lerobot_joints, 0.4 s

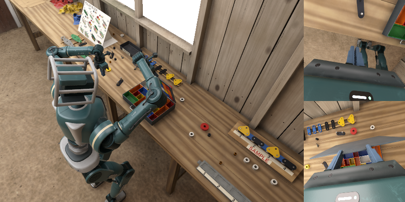R joints 120 12 -100 85 -90 79 -107, 544 6 288, 52 0 -85, 1 -100 0, 70. L joints 115 76 -101 124 -78 98 -132, 350 318 178, 0 0 -100, -1 -100 0, 3. Torso joints 381. Base. Camera -172 -774 1274, 43 47 -77, 74 -67 1
{"right_j1.pos": 120.3, "right_j2.pos": 11.5, "right_j3.pos": -100.3, "right_j4.pos": 84.5, "right_j5.pos": -89.9, "right_j6.pos": 79.2, "right_j7.pos": -107.4, "right_grip.pos": 64, "left_j1.pos": 114.8, "left_j2.pos": 76.0, "left_j3.pos": -101.0, "left_j4.pos": 123.8, "left_j5.pos": -77.9, "left_j6.pos": 97.8, "left_j7.pos": -132.2, "left_grip.pos": 3, "t1.pos": 380.8, "forward.pos": 0.0, "left.pos": 0.0, "turn_left.pos": 0.0}

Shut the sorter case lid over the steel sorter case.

{"right_j1.pos": 119.9, "right_j2.pos": 14.2, "right_j3.pos": -100.1, "right_j4.pos": 99.5, "right_j5.pos": -84.3, "right_j6.pos": 81.1, "right_j7.pos": -96.9, "right_grip.pos": 50, "left_j1.pos": 114.8, "left_j2.pos": 75.9, "left_j3.pos": -100.9, "left_j4.pos": 123.8, "left_j5.pos": -77.9, "left_j6.pos": 97.8, "left_j7.pos": -132.2, "left_grip.pos": 6, "t1.pos": 380.5, "forward.pos": 0.1, "left.pos": -0.1, "turn_left.pos": 0.0}
